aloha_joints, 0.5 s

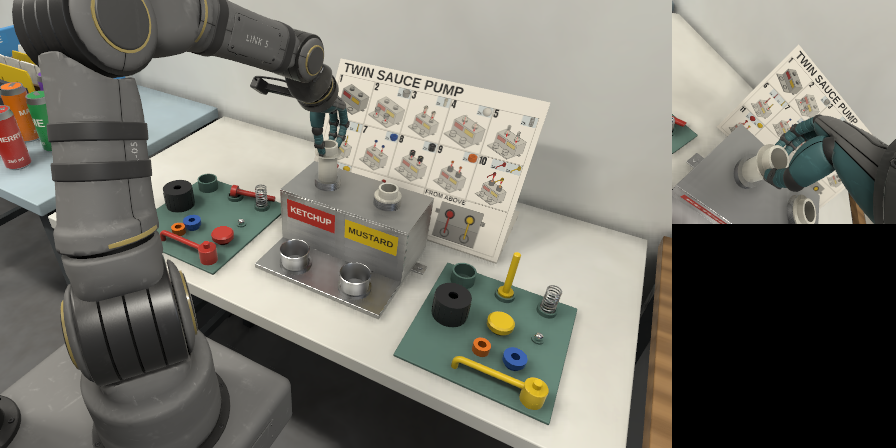R joints -54 20 -52 104 19 27 -3, 547 67 195, 0 0 -100, 100 -5 0, 27, tips 13 19 104, 20 59 105, 6 58 105. Torso joints 535. Base. Camera -136 -322 616, 70 38 -60, 49 -87 2
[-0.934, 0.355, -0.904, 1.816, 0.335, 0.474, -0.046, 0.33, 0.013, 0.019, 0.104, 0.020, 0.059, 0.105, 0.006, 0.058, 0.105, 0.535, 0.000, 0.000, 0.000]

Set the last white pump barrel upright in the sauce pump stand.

[-0.816, 0.421, -0.765, 1.885, 0.442, 0.328, -0.132, 0.14, 0.015, 0.037, 0.100, 0.019, 0.049, 0.103, 0.005, 0.051, 0.103, 0.535, 0.000, 0.000, 0.000]
